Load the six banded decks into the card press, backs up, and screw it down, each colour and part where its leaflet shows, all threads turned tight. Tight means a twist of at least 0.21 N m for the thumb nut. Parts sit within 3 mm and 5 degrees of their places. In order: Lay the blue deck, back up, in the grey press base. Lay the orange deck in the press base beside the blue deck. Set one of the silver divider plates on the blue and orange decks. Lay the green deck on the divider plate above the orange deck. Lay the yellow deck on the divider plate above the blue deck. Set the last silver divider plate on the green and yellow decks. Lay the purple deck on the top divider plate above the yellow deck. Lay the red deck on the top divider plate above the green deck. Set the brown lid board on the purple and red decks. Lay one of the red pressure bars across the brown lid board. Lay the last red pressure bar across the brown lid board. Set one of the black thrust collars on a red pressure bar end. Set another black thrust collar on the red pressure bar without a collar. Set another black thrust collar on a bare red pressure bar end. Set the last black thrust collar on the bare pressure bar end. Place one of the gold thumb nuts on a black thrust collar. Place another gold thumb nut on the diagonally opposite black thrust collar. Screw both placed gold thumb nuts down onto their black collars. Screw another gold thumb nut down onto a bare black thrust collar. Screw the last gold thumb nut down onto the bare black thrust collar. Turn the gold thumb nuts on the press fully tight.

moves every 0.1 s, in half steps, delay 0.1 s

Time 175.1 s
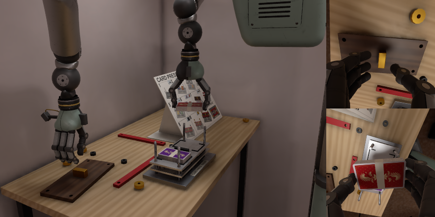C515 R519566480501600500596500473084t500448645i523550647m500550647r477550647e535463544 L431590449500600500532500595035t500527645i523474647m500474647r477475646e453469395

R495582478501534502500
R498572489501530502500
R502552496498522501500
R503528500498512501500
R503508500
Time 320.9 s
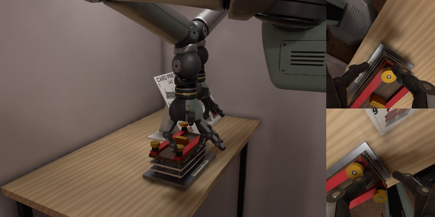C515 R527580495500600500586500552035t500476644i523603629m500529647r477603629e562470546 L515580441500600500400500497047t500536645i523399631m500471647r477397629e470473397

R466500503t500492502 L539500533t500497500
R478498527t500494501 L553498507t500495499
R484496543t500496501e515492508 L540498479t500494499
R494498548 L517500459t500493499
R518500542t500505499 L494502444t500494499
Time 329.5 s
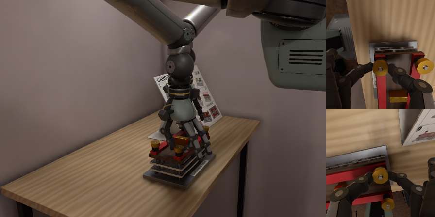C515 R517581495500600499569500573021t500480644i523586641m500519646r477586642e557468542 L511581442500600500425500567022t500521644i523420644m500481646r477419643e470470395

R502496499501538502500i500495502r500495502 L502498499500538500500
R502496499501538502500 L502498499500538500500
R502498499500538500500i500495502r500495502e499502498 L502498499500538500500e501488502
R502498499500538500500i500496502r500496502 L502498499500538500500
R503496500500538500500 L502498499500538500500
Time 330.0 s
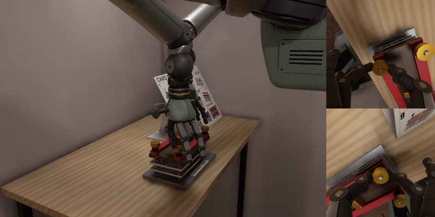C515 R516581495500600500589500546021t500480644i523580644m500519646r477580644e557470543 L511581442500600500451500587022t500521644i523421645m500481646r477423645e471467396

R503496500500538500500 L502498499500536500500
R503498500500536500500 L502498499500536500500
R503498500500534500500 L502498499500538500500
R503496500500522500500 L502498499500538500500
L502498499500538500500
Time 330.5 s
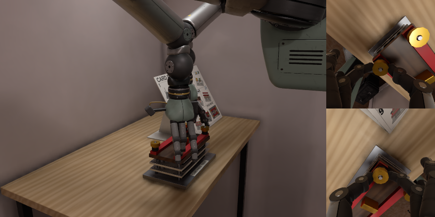C515 R516581495500600499599500517021t500480644i523578645m500518646r477578645e558472544 L511581442500600500486500599022t500521644i523421645m500481646r477423645e471466396

L502498499501538502500e504488505
L502498499501538502500
L502498499500538500500
L502496499500538500500
L502498499500538500500
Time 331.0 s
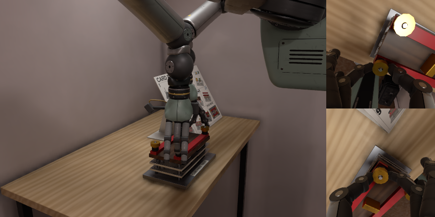C515 R516581495500600499599500516021t500480644i523578645m500518646r477578645e558472544 L510581442500600500522500597022t500521644i523421645m500481646r477423645e472464397

L502498499500536500500
L502496499500538500500
L502498499500538500500
L502498499500538500500e504488505
L502496499500536500500
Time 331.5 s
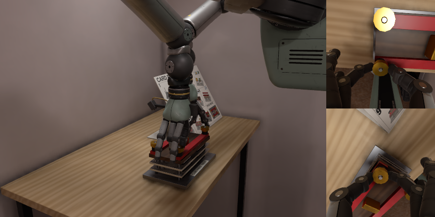C515 R516581495500600499599500516021t500480644i523578645m500518646r477578645e558471544 L510581442500600500555500583022t500521644i523421645m500481646r477423645e473462399

L503498497500538500500
L503498497500538500500
L502496499500538500500
L502496499500538500500
L502498499500538500500
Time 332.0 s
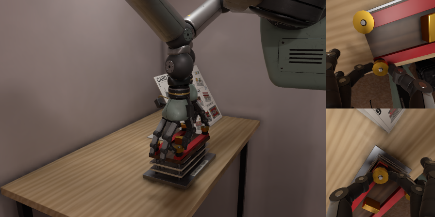C515 R516581495500600499599500516021t500480644i523578645m500518646r477578645e558471544 L510581442500600500584500555021t500521644i523421645m500482646r477423645e474460400

L503498497500538500500
L503496497500538500500
L502498499500538500500
L502498499500538500500e505488503
L502496499500536500500
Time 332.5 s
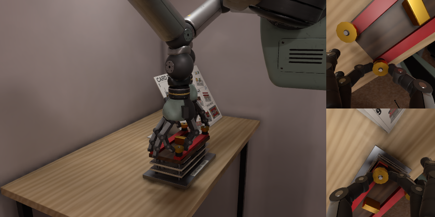C515 R516581495500600499599500516021t500480644i523578645m500518646r477578645e558471544 L510581442500600500597500525021t500521644i523421645m500482646r477423645e475458401

L502498499500522500500
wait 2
Rt500522491m500468484 L502496496t500479491i500501500m500531484
R501498502t500508497m500488496 Lt500493497m500512496
Rt500499500m500500501 Lt500501500i500499500m500500501
R503496500m500501500 L502498499i500499500m500499500
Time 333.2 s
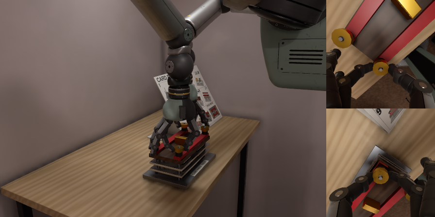C515 R516581495500600499599500516023t500479645i523578645m500520647r477578645e558471544 L510581442500600500599500516024t500522644i523422645m500481647r477423645e475457401

Rt500499500
R502498499500494500500m500500499 L502498499500494500500t500501500m500500499
R502500499500462500500t500498499m500502499 L502498499500458500500t500503500i500499499m500498499r500498499
R502498499500426500500t500494500i500508496m500507500r500508496 L502498499500420500500t500506500i500491495m500494500r500491496
R502498499500410500500t500493500i500515491r500515491e491480489 L502500499501404502500t500507500i500486492m500493500r500487493
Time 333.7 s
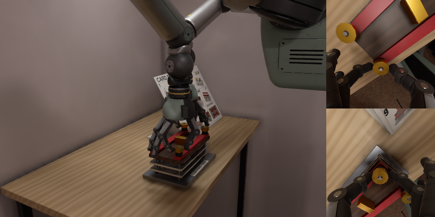C515 R516580495500600499590500544029t500475645i523579645m500522646r477579645e557470544 L511581442500600500589500545030t500525645i523420644m500477646r477420644e474459400

R503498497500408500500t500495500i500516490m500505500r500516490 L502500499501400502500t500505500i500484490r500483490
R502498496500410500500t500498500i500515490m500502500r500515490 L502498499503400500500t500501500i500485490m500498500r500484489e492516491
R500498497500410500500i500512492r500512492 L502498499503402500500i500489492r500488491
R502498499500410500500i500508494r500508494 L502498499500402500500i500493494r500492494
R502498499498416501500i500505496r500505496 L502500499500400500500
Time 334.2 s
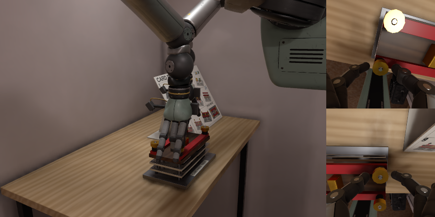C515 R516580495500600500516500599038t500471645i523601631m500527646r477601631e555465541 L510581442500600500505500600039t500529645i523399631m500472647r477398630e472464397

R502498499498448501500 L502498499501400502500i500499499
R503498497500482500500 L502498499501402502500i500496496e496516495
R503498497 L502498499500400500500i500496496
L502500499500400500500
L500500497501400502500i500496496e494518490
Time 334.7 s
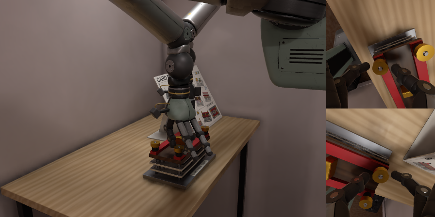C515 R517580495500600500501500600038t500471645i523603629m500527646r477603629e555465541 L510581442500600500421500562038t500529645i523401632m500472647r477398629e470469395

Re496498495 L502498499501400502500i500496496
L502498499500402500500i500496496
L502498499500400500500
L502500499501400502500
L502500499501402502500e495516491
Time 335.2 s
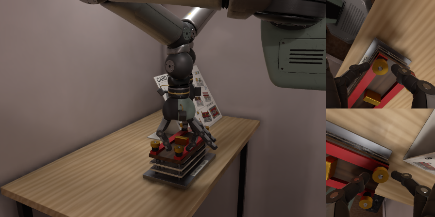C515 R517580495500600500501500600038t500471645i523603629m500527646r477603629e555464541 L510581442500600500402500481038t500529645i523401633m500472647r477398629e469474393

L502498499503402500500i500496496
L503498497500408500500e497512497
L503498497500444500500
L502500499500480500500i500496496
hold
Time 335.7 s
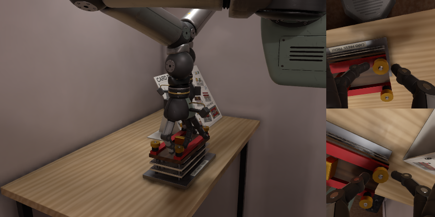C515 R517580495500600500501500600038t500471645i523603629m500527646r477603629e555464540 L511581442500600500432500426038t500529645i523402633m500472647r477398629e468477392

hold
R502498499
Li500496496
Rt500503500m500497500 Lt500497500m500503500
R499498498t500505500m500496500e500512503 L503498497t500496500m500505500
Rm500496500e502518506 Lt500496500i500495496
Rt500505500m500496500 Lt500496500m500505500
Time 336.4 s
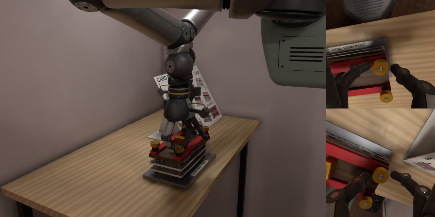C515 R516580495500600500501500600032t500474645i523603629m500524646r477603629e555465541 L511581442500600500432500426032t500526645i523402633m500476647r477398629e468477392

Rt500505500m500496500e501512504 Lt500496500m500505500
Rm500496500 Lt500496500m500505500
R503500497t500499500m500499500 L502500499t500496500m500505500
Rt500510497i500498501m500485495r500498501 Lt500501500m500501499
R502498499500508500500t500520492i500496504m500469486r500496504 L502498499501508502500t500490497i500501500m500517494r500501501
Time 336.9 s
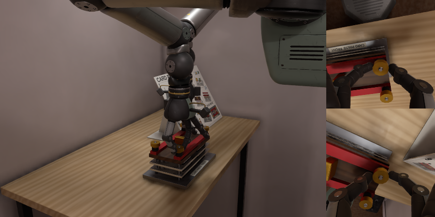C515 R516580495500600500501500600026t500477645i523602630m500521646r477602630e556467542 L511581442500600500432500427025t500522645i523398630m500480647r477398629e468477392

R502498499500520500500t500528486i500494505m500459476r500494505 L502500499501520502500t500480491i500503503m500532484r500504504
R502498499500530500500t500527487i500494505m500461477r500494505 L502500499500528500500t500472487i500506505m500541476r500507506
R502498499500532500500t500528487i500494505m500460477r500494505 L500498497500532500500t500473487i500507505r500507506
R502498499500532500500i500494505r500494505 L500498497500532500500t500473487i500507505r500507505
R502498499500532500500i500493505r500493505 L500498497500532500500i500507505r500507505
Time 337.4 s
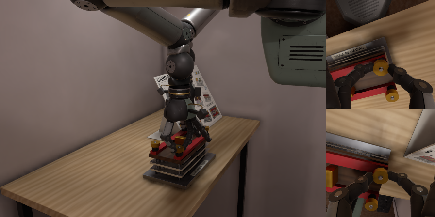C515 R516581495500600499526500597022t500479644i523595636m500519646r477595636e556469543 L511581442500600500416500446021t500521644i523407637m500482646r477405636e468476392

R502496499500534500500 L502498499500534500500i500507504
R502496499501536502500 L502498499500536500500i500507504r500507504
R502498499501538502500i500496502r500496502 L502498499500538500500
R502498499500538500500i500496502r500496502 L502498499498538501500i500506503r500506503
R502496499500538500500i500495503r500496502 L502498499498540501500i500506503r500506503e501488504
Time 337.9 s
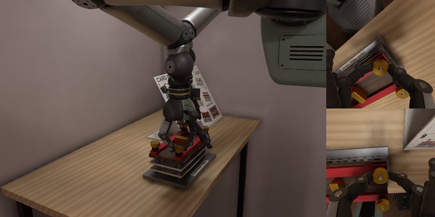C515 R516581495500600500557500582022t500479644i523586641m500519646r477586641e557471544 L511581442500600500403500477021t500521644i523416642m500482646r477415641e468475393

R502498499500538500500i500495503r500495503 L502498499500540500500r500506503
R502498499500534500500e497500497 L502498499500534500500i500504502r500506503
R502496499500522500500 L502498499500522500500
R502496499500514500500 L502498499500516500500
R502498499500514500500 L502498499500514500500
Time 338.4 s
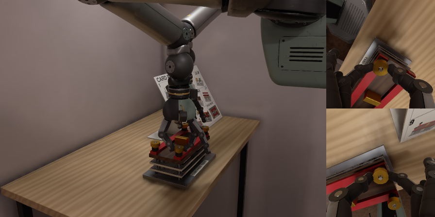C515 R516581495500600500575500566022t500479644i523582644m500519646r477582644e557471544 L511581442501600500400501502021t500521644i523421645m500482646r477421645e469473393

R502498499500514500500 L502498499500514500500
R502496499500514500500 L502498499500514500500
R502496499500514500500 L502498499501514502500
R502498499500514500500 L502498499501514502500
R502498499501514502500 L502498499498514501500
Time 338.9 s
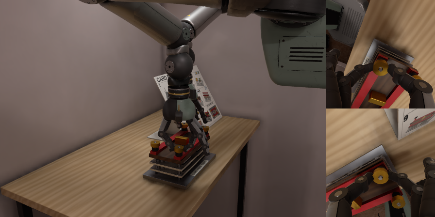C515 R516581495500600499583500556022t500479644i523582644m500519646r477581644e557472544 L511581442500600500401500514021t500521644i523422645m500482646r477422645e469473393

R502496499501514502500 L502498499498514501500
R502496499500514500500 L502498499500514500500
R502498499500514500500 L502498499500514500500
R502498499500514500500 L502498499500514500500
R502496499500514500500 L502498499500516500500e501490502
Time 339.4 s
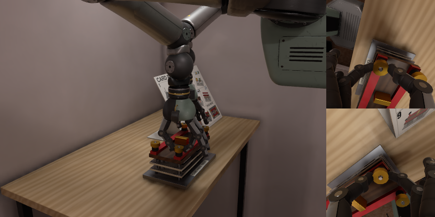C515 R516581495500600500589500545022t500479644i523582644m500519646r477581644e558473544 L511581442500600500403500525021t500521644i523422645m500482646r477422645e469472394

R502496499500514500500 L502498499500516500500
R502498499500514500500 L502498499501514502500
R502498499500500500500 L502498499500500500500
hold
hold
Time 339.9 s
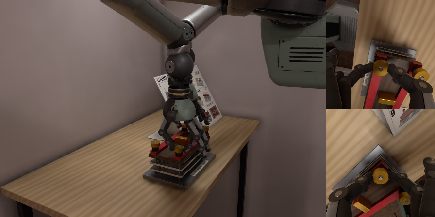C515 R516581495500600500592500540022t500479644i523582644m500519646r477581644e558473544 L511581442501600500405501531021t500521644i523422645m500482646r477422645e469471394

hold
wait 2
R502498499500510500500
R502498499500522500500
R502498499500530500500
R502498499500532500500
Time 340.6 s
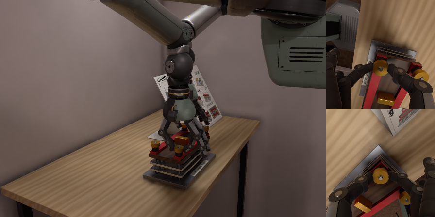C515 R516581495501600500596500528022t500479644i523582644m500519646r477581644e558474545 L511581442501600500405501531021t500521644i523422645m500482646r477422645e469471394

R502498499501526502500
hold
hold
hold
L502498499500508500500
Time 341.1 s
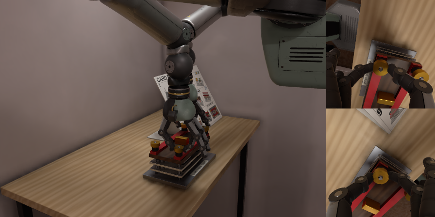C515 R516581495500600500598500517022t500479644i523582644m500519646r477581644e558474545 L511581442501600500405501531021t500521644i523422645m500482646r477422645e469471394

L502498499500512500500
hold
hold
L502498499501504502500
hold
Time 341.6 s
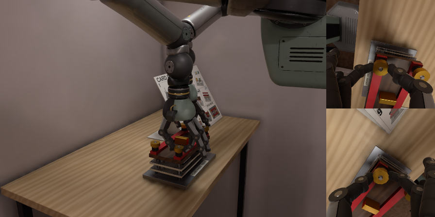C515 R516581495500600500598500517022t500479644i523582644m500519646r477581644e558474545 L511581442501600500406501535021t500521644i523422645m500482646r477422645e469471394

Rt500514495m500478491 L502500499t500486495m500522491
R502500499t500499500m500499500 Lt500499500m500501500
Rm500501500 Lt500501500m500499500
R502498499
Rt500499500 Lt500501500
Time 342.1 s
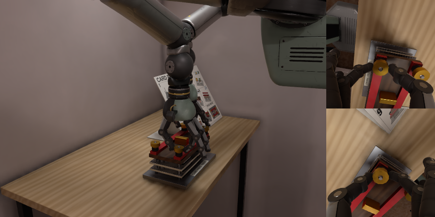C515 R516581495500600500599500517027t500477644i523582644m500522646r477581644e558474545 L511581442500600500407500536026t500523644i523422645m500479646r477422645e469471394

Rm500500499 L502498499m500500499
Rt500495500i500501499m500504500r500501499 Lt500505500i500498499m500496500r500498499
R503496497t500492500i500511493m500508500r500511493 L502496499t500509500i500487493m500491500r500487493
R503484497t500492500i500513492r500513492 L502482499500504500500t500510500i500484490r500486492
R502464499t500495500i500513491m500504500r500513491 L499458498500510500500t500505500i500483489m500495500r500484490
R515454490t500498500i500511491r500512491 L485450507500526500500i500487491r500487491
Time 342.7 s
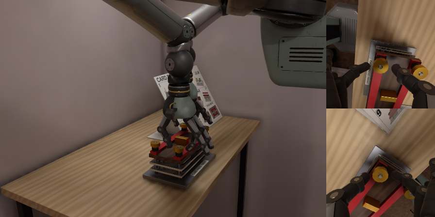C515 R517576495500600500599500517042t500469645i523594636m500529646r477594636e559472545 L510575443500600500409500542043t500531644i523405635m500471646r477407636e469468393

R542456475i500509493r500509493 L466458519500550500500i500491493r500490492
R558464466r500507494e510476502 L453470528500566500500i500495495r500494495e506466492
R562474465i500504497 L447478530500568500500i500497497r500497497e508472501
R556482467 L448484529498564501500r500497498e507478505
R544488475 L454488526500558500500e507482505
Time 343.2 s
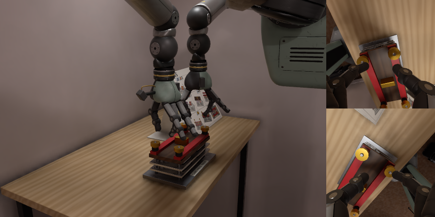C515 R531568487499600500599501517042t500469645i523603629m500529646r477598633e562467546 L496569450500600500449500586043t500531644i523398629m500471646r477400631e471459391

R528492484502498499500r500502498 L467490517501542502500r500496497
R512496492 L487496506501518502500r500498498
R503498495r500502498
Rr500505495 L503498497500500500500
L503498497r500498498
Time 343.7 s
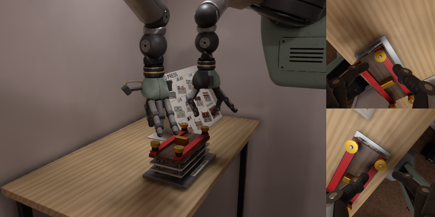C515 R534567485500600501598500517042t500469645i523603629m500529646r477597634e561466545 L493568452500600500461500592043t500531644i523397629m500471646r477400631e472457392

Lr500497497
R502510499 L502510499
R502528499 L502528499
R500542497 L499544498
R500548497 L499548498500502500500
R502542499 L502542499
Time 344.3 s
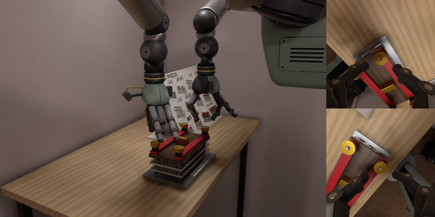C515 R534576485500600500598500517042t500469645i523603629m500529646r477598633e559473545 L493577452500600500462500592043t500531644i523397629m500471646r477400631e471463394

R502528499 L502528499
R503514497 L503516497
R503504497
hold
hold
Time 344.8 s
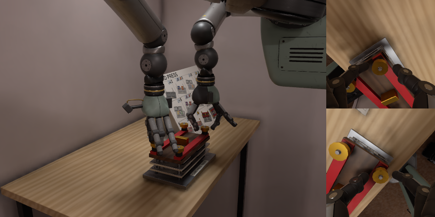C515 R534580485500600501598500517042t500469645i523603629m500529646r477598633e558476545 L493581452500600500462500592043t500531644i523397629m500471646r477400631e470466395

Rt500503500m500498500 L500498497t500497500m500503500r500498498
R500498500t500504500m500496500 Lt500496500m500504500
L500498497m500504500
Rt500504501m500496501 Lt500496500m500504500r500497497
Rt500504501m500496501 L503498497t500496500m500504500
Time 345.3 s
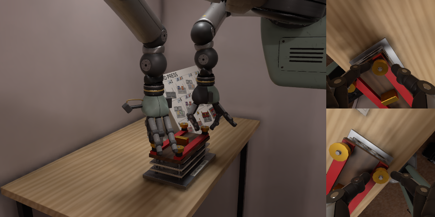C515 R534580486500600501598500517034t500473645i523603629m500525646r477598633e559476545 L493581452500600500462500592034t500527644i523397629m500476646r477401632e470466395

Rt500504500m500496500 Lt500496500m500504500
Rt500505500m500495500 Lt500496500m500504500
Rt500506500m500495500 Lt500496500m500504500
R502500499500508500500m500498500 L502500499500506500500t500496500m500499500
R502500499498522501500t500505499m500492498r500504496 L502500499500520500500t500497499m500507498
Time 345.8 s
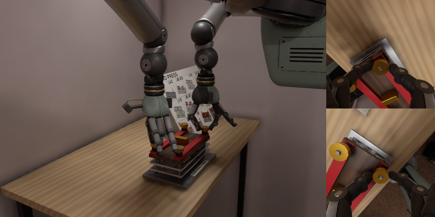C515 R534580486500600500599500513025t500478646i523603629m500521647r477598633e559476545 L493581452500600500465500594027t500523645i523397629m500478647r477401632e470466395

R503500497500530500500t500515494i500497502m500476490r500502498 L502498499500530500500t500486495i500503503m500523491r500499499
R503498497500532500500t500525488i500494505m500462479r500499501 L502498499500532500500t500477490i500506505m500537481r500502502
R502498499500532500500t500528486i500492507m500459476r500496503 L502498499500532500500t500473487i500506505m500540477r500505504
R502498499500532500500t500529486i500493505m500459476r500495504e500496500 L502498499500532500500t500473487i500506505m500540477r500506505
R502496499500534500500t500528486i500495503r500495504 L502498499500534500500i500506505r500506504
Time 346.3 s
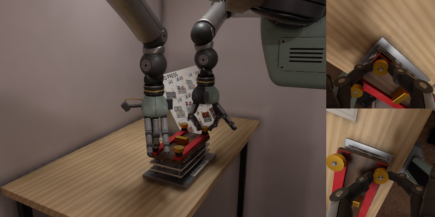C515 R534580486500600500598500483021t500480645i523592638m500519646r477593637e559477546 L493581452500600500496500600021t500521644i523404634m500482646r477406637e471465396

R502496499501536502500i500496503r500495504 L502498499500536500500t500474488i500507505r500505503
R502498499500500500500i500494504 L502498499500500500500i500507505r500503502
Ri500493504 Li500507504
Ri500497502 Li500507504
Ri500498501 Li500507504r500497498
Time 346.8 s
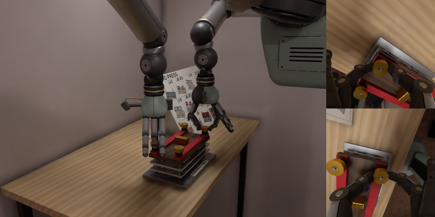C515 R534580486500600500598500480021t500480644i523586642m500519646r477588641e559477546 L493581452500600499499501600021t500521644i523414641m500482646r477413642e471464396

Ri500498501 Li500507504
Ri500498501
L502498499500508500500
Ri500498501 L502498499500522500500
L502498499500528500500
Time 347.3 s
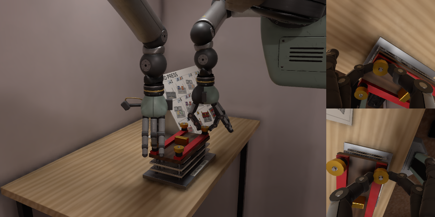C515 R534580486500600500598500480021t500480644i523583643m500519646r477587641e559477546 L493581452500600499510501599021t500521644i523420644m500482646r477413641e471464396

L502498499500530500500
L502498499500532500500
L503498497500534500500
L503498497502534499500
L502498499502536499500
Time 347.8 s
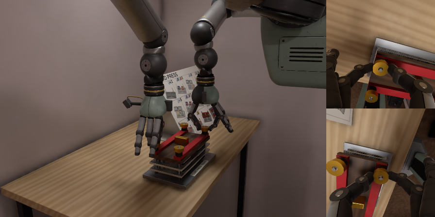C515 R534580486500600500598500480021t500480644i523582644m500519646r477587641e559477546 L493581452500600500537500593021t500521644i523420644m500482646r477413641e472462397

L502498499500538500500e505484506
L503498497500540500500
L503498497500538500500
L502498499500538500500
L502498499500540500500
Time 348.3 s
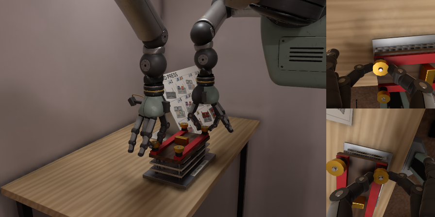C515 R534580486500600500598500480021t500480644i523582644m500519646r477587641e559477546 L493581452500600499570500571021t500520644i523420644m500482645r477413641e473459399

L503498497500538500500
L503498497502538499500
L502498499502540499500
L502498499500534500500e496504495
R502498499500500500500 L502498499500494500500e497502497
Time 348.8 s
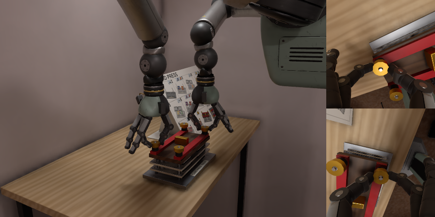C515 R534580486500600500598500480021t500480644i523582644m500519646r477587641e559477546 L493581452501600500587500549022t500521644i523420644m500481646r477413641e474458399

hold
hold
hold
hold
R502498499500510500500
R502498499500518500500
